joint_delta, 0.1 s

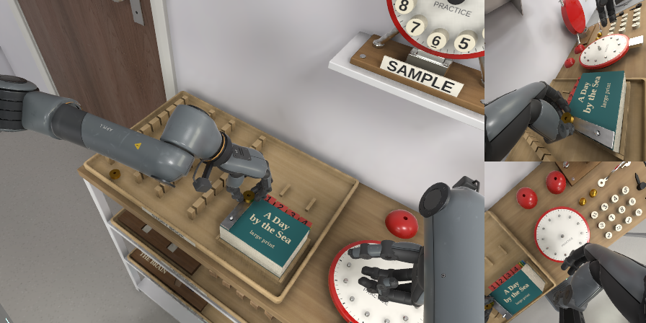R joints 38 74 -36 94 102 -90 95, 534 -314 168, -28 81 -52, 16 -50 -85, 45, tips 17 16 123, 26 78 125, 6 78 124, -13 40 66. L joints 48 34 -65 106 31 -65 47, 550 -52 99, 0 0 -100, -83 55 0, 18, tips 16 -30 123, 25 -65 124, 6 -63 124, -13 -40 64. Torso joints 639. Base. Camera 193 -340 727, 50 43 -75, 67 -74 2

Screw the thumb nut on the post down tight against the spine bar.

R500500500499500500500501t500500500i500500500m500500500r500500500 L501499500499500500500484t503481494i499508498m500509496r500500497 B500500500
